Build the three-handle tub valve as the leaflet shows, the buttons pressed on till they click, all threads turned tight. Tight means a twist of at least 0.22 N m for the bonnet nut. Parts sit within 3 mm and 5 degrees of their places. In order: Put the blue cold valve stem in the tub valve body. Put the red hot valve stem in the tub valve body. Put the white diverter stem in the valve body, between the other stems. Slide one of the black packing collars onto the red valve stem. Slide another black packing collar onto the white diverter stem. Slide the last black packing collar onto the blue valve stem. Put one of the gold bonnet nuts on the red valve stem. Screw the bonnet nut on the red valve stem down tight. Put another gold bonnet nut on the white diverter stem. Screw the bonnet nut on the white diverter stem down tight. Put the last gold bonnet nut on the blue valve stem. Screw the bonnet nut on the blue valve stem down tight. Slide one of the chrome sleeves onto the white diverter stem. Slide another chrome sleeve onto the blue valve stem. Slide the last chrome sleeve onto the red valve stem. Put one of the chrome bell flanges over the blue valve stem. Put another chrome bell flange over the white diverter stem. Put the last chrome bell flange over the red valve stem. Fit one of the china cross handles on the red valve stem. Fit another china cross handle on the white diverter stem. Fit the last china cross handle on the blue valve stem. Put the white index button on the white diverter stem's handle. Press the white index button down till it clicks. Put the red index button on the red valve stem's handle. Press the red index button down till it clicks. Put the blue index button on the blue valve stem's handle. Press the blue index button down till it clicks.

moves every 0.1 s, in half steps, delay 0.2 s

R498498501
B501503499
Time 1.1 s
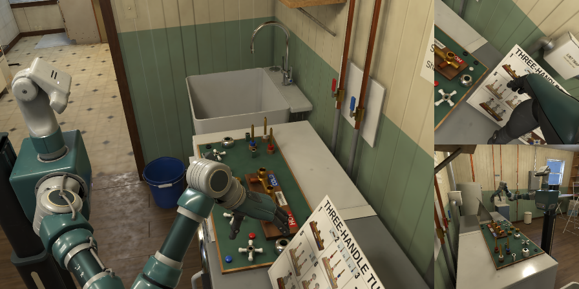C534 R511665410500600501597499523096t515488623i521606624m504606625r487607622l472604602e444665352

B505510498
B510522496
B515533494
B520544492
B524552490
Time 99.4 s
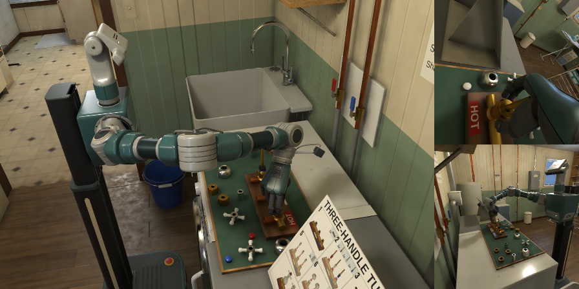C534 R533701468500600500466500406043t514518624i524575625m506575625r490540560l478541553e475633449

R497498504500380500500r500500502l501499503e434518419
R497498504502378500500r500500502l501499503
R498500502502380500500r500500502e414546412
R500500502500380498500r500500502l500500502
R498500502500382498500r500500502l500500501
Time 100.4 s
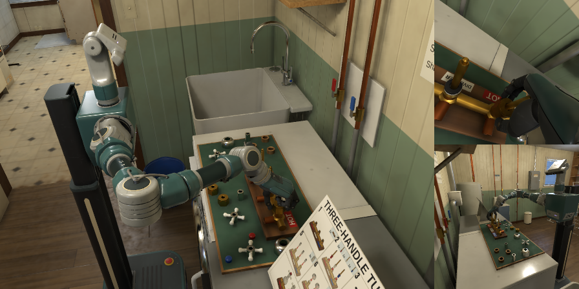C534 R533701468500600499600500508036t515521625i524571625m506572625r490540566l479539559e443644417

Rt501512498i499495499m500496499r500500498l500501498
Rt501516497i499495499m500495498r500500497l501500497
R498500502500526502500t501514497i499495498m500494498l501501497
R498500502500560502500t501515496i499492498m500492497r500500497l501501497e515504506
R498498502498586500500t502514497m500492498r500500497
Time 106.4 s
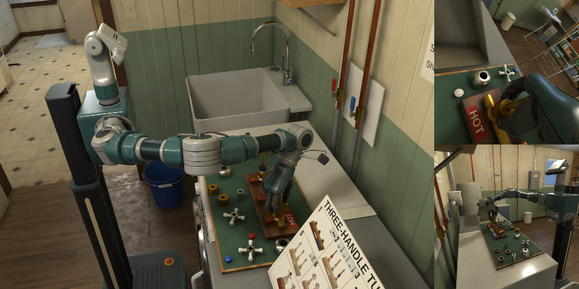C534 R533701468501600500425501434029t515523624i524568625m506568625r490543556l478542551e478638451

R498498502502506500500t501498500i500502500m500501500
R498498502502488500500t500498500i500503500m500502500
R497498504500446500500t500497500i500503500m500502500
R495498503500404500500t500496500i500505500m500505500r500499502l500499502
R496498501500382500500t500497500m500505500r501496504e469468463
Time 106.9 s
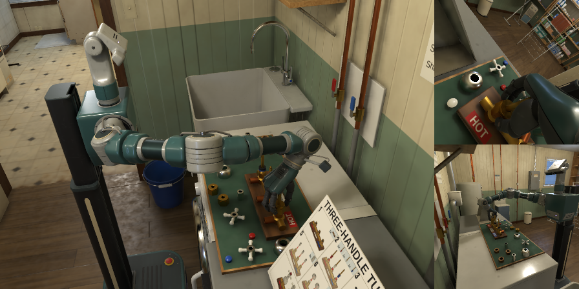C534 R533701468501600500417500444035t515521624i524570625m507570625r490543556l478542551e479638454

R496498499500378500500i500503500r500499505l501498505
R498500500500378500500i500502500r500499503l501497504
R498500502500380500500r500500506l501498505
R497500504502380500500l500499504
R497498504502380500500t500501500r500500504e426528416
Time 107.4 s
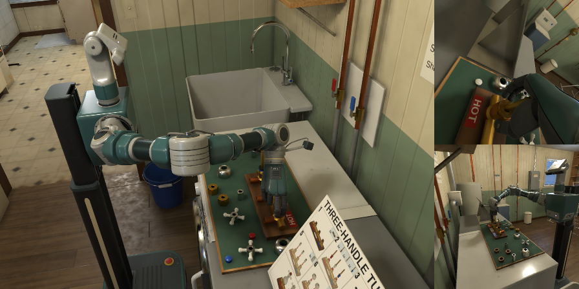C534 R533701468500600500503500400043t515517624i524575625m507575625r490541561l479539555e471632444

R498500502500380500500r500500502
R500500502500380498500
R499498504502382498500l501500501
R500496502502386498500t500504500i500497500m500497500
R500498500502396498500t500505500i500496500m500496500
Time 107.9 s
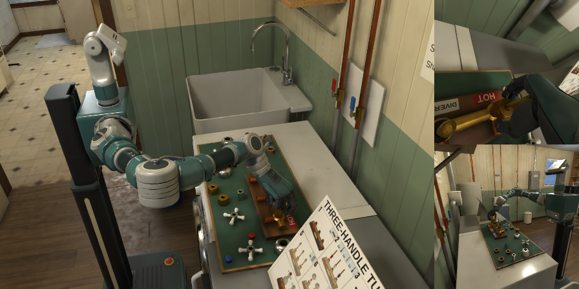C534 R533701468500600500588500452043t515518624i524576625m507575625r490540566l478539559e453638425

R500498500502404498500t500505500
R500498500502432498500t500505500i500496501m500496501
R500498500502466498500i500496500m500501500
R498498502500490498500t500501500i500501500m499500500
R498498502500498500500t500509498i499498499m500497499r500500499l500500499
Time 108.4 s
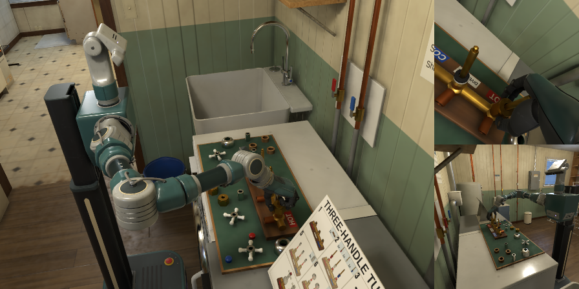C534 R533701468500600500596500527033t516523625i524571626m507571625r490540566l479539560e441645416

R498500502500520500500t500517495i499494498m500492497r500500497l500500497e504510501
R498500500500554502500t501522494i499490498m500490497
R498500500500582500500r500500497l501500497
R500500502498600500500i499490498m499490497r500500497l501501497
R498500500498614500500t502521494i499491498
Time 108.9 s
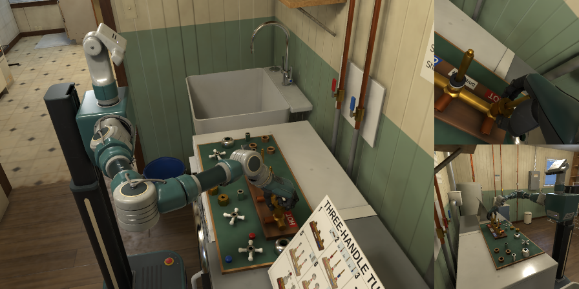C534 R533701468500600500600500506030t515525624i524570625m507570625r490540563l479539557e441646416

R500500500500620502500r500500497l500500498
R498498500500622502500r500500497l500500498
R498498500498622502500
R498498500498624502500
R498498500498624502500t503522494r499501498l500501499e575488580
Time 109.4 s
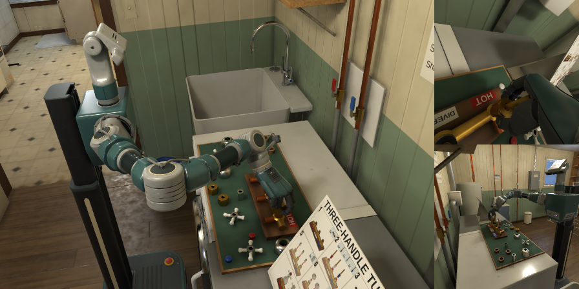C534 R533701468501600501561501421030t515524624i524569625m506569625r491540559l479539553e457642426

R498500500498622502500e564474583
R498498500498622502500e554470581
R498498500500622500500r500501499l500501499e546488570
R498498500500622500500e537498560
R498498500500614500500t504517496i499494499m500493498
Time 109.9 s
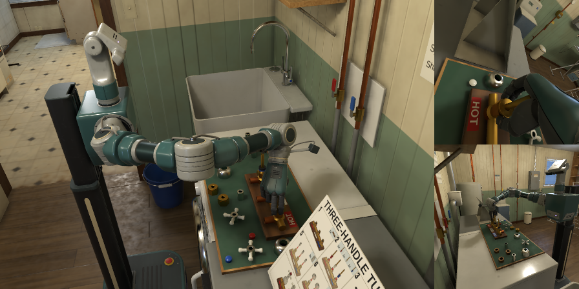C534 R533701469501600500463500407030t514524624i523569625m506570625r490541557l478541552e474637445

R498496500500576500500t502507499i500498500m500497500
R498496498502534500500t500499500i500501500m500500499r500499500l500499501
R498496500502508500500t500499500m500501500
R498498500502498500500t501499500i500502500m500502500
R497500504500460500500t501499500i500503500m500502500
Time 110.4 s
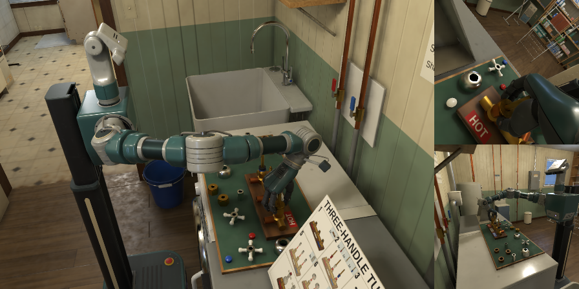C534 R533701468500600500414500449033t513522624i523570625m506571625r490541557l478541552e479638454

R496500501500414500500t501495500i500505500m500504500r500500501
R496498501500386500500t502495500r500499502l500500503e472464469
R496498499500380500500t501497500r500501505l501499503
R498498502500380500500i500501500r500500504
R498500502502380500500t500501500r500500503l501498503
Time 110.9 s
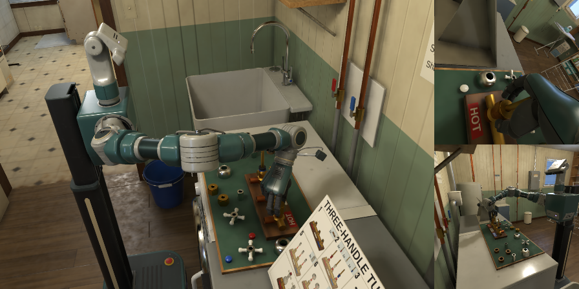C534 R533701468500600500456500410043t515517625i523575625m506575625r490540558l478540554e476635450

R497500504502378500500i500501500r500500502l501499503
R497498504500378500500r500500502e430526416
R497498504500380498500r500500502l500500502
R498500502502380498500r500500502
R498500502502382498500r500500502e414550428
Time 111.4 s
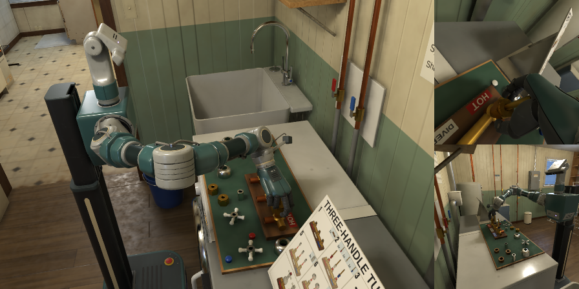C534 R533701468500600500556500417043t515518625i523576625m506575625r490540563l479538558e462633434

R500498502500384498500t500502500i500499500m500499500r500500502l500501501
R500498500500394498500t500505500i500496500m500496500
R500498500500402498500t500505500
R500498500502416498500t500505500i500496500m500496500
R502498500502446498500t500499500i500496500m500496500
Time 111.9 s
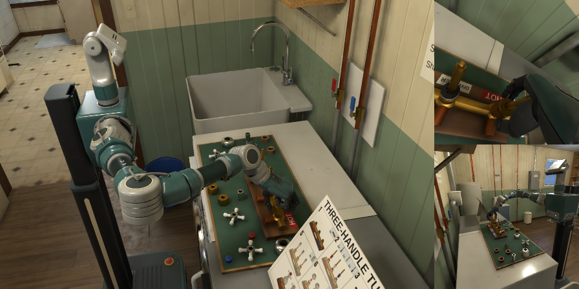C534 R533701468500600499600500500038t515520625i523574625m506573625r490540566l478539559e444643418

R500498500502476500500i500496500
Rt500506499i500499500m500499500
R498498502t501516497i500496499m500496498r500500497l501500498
R498498502500500500500t501514497
Rt501514497i499495499m500495498r500500497l501500497
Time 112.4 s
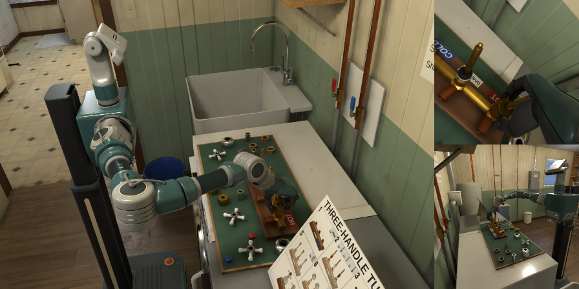C534 R533701468500600500594500533032t515522624i523569625m506569625r490540566l478539559e440646416

Rt501515496i499494498m500494498r500500497
R498498502500522500500t502523493i499490497m500490497r500500497l500500498
R498498502500554500500t503529490i499487496m500488495r500500497l500500498e510508503
R498498502500580500500t504532489i498485496m500487495r500500497l500500498
R500498502500598500500l500501498
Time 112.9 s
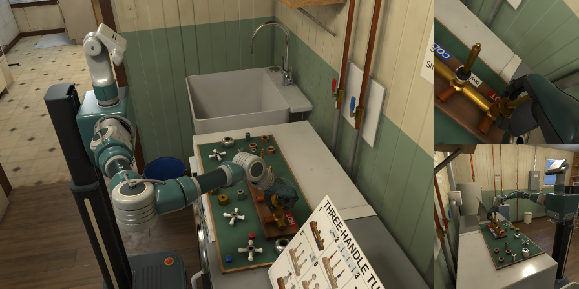C534 R533701468500600500597500524028t515525624i524569625m506568624r490540561l479539556e440646416

R500498502498610500500t505532488i497484496m500485495r500501497l500501498
R500498502498618502500l500501498e581472553
R500498502498620502500m499486495l500501498
R500498500498622500500r499501499
R500498500498622500500e582484575
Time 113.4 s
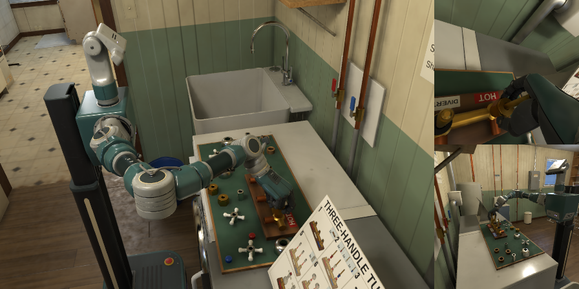C534 R533701468500600501581500441028t514525624i524568625m506567624r491541557l479541552e451644422

R500498500498624500500
R500498500498624502500t506534487r500501499l500501499e566480581
R500498500500624502500e558472582
R500498498498624500500e547480574
R498498498498624500500e541494565
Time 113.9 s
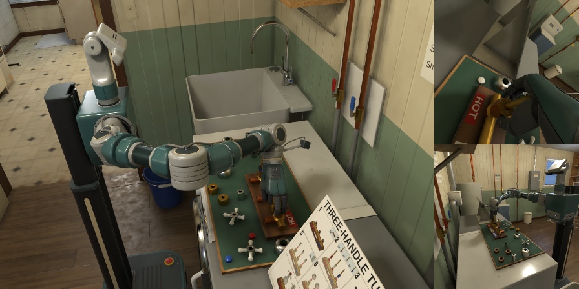C534 R533702469500600500490500401027t513525624i523568625m505566624r490542556l478542551e470639440

R498496498498620500500
R498496498500588500500
R498496498500548500500t509533488i498484495r500501500
hold
hold
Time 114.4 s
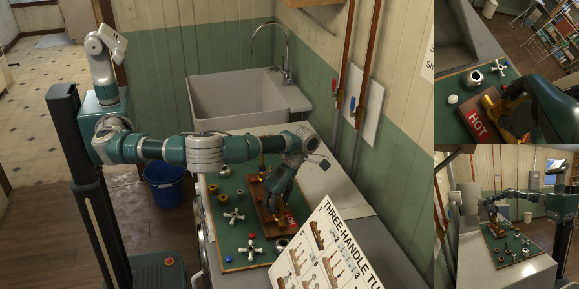C534 R533702469500600500416500446027t511525624i523568625m505567625r490542556l478542551e479638454

R498498502500500500500
hold
Rt511533487
hold
Rt510531488
Rt504516496i499492498m500493498
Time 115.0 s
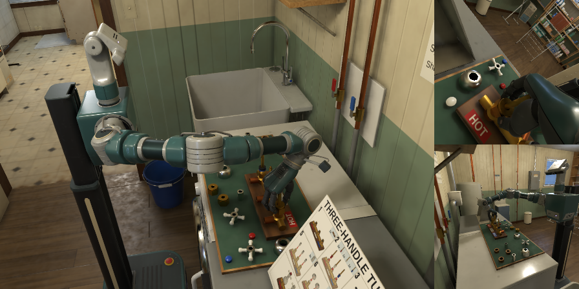C534 R533702469500600500414500448027t512525624i523568625m505567625r490543556l478542551e480639454

Rt499500500i500499500m500500501
Rt499499500i500501500m500501500
Rt500499500i500502500m500502500
Rt501499500i500502500m500502500
Rt501498500i500503500m500503500
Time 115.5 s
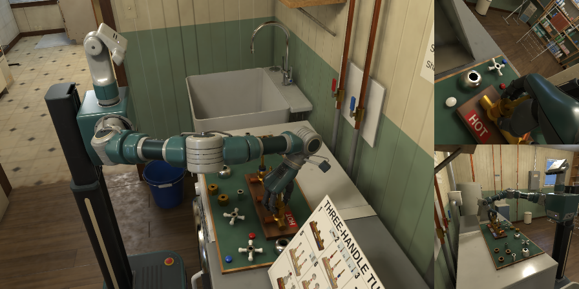C534 R533702469500600500414500449031t511523624i524569625m505568626r490543556l478542551e480639454

Rt502492500i500506500m501508500r500500503l500499501
Rt503493500i500504500m501508500r500499504l501498505
Rt502496500m501504500r500496505l500498504
Rt502500500m501500500r500498506l501498506
R496498501500472500500t501502500r500500504
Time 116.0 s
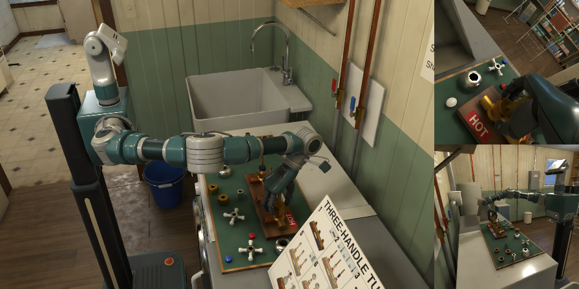C534 R533702469500600500414500449045t514516624i524575625m505577625r490542559l478540553e480639454

R496498497500428500500r500501503l501499504
R496496497500392498500r500500502
R496498497500380498500m500499500r500499502
R496498499500380500500t500505500i500495500m500495500e459476449
R498500502500380500500m500495500
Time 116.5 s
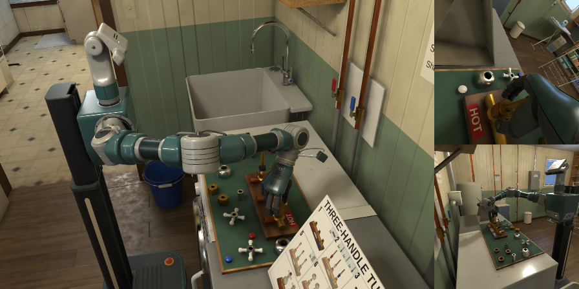C534 R533701468501600500451501413043t515518624i524575625m506576625r490541565l479539559e477636450

R497498504500406500500t499500500i500495500m500495500
R496500501500446500500t499501500i500499500m500499500
R498498502500480500500t500506499i500498499m500498499r500500499
R500500502500494500500t501516497i499494499m500494498r500500497l500501498
Rt502523495i499490498m500490497l501500497
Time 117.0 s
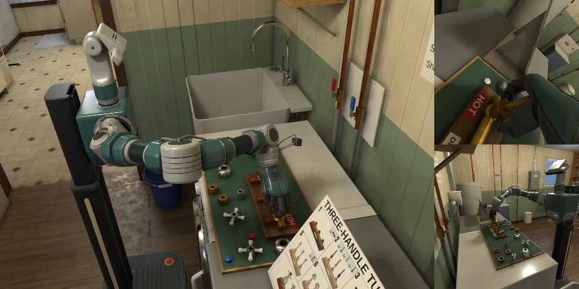C534 R533701468500600500524500403036t515519624i524570625m506571625r490540566l479539559e467632438

Rr500500497l501500497
Rt503521495i499491498m500490497r500500497l501501497
Rt503526492i499488497m499488496r500500497l500500498
Rt504532489i498485496m499485495r500500497l500500498
R500498502500504500500t504533488r500500497l500500498
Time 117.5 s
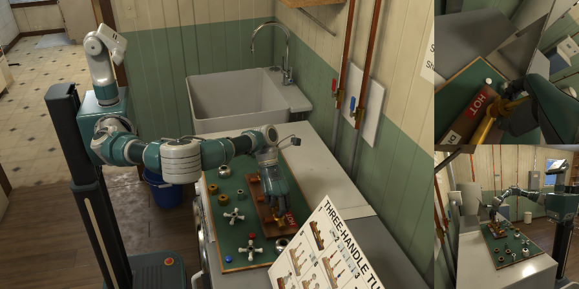C534 R533701468500600500526500403030t515523624i524567625m506568625r490540561l479540555e466632438

R500498502500516500500t504534488i498484495m500486495l500501498
R500498500500530500500r500501498l500501498
R498498500500538500500m500485494
R498498500498538500500r499501499l500501499
R498498500498538500500t508534488r499501499l500501499
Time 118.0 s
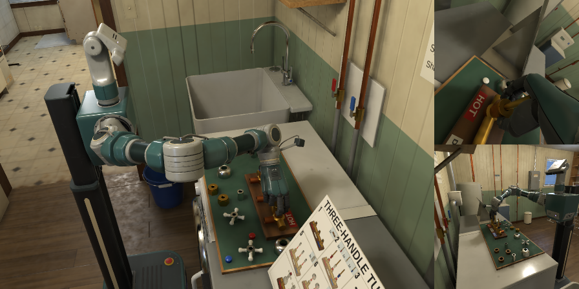C534 R533701468500600500513500401027t512524624i525566625m505566625r491540558l479540552e468633440

R498498500500540500500
R498498500500542500500t512534488r500501499l500501499
R498498500500540500500e517502523
R498498500500540500500t514534488i496485495r500502499
R498498500500540500500
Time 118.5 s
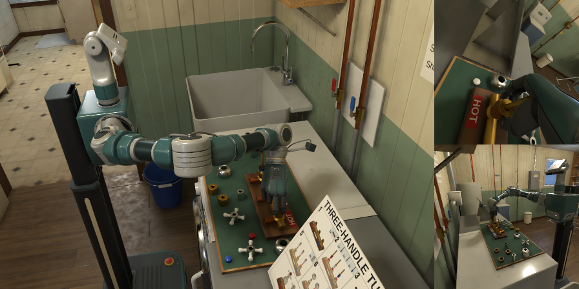C534 R533702468500600500482500402026t508525624i525565625m505566625r490542556l478542551e472634445

R498498500500542500500t516534487
R498498500500542500500
R498498500500542500500
R498498500498542500500t518534487i497484494
R498498500498542500500
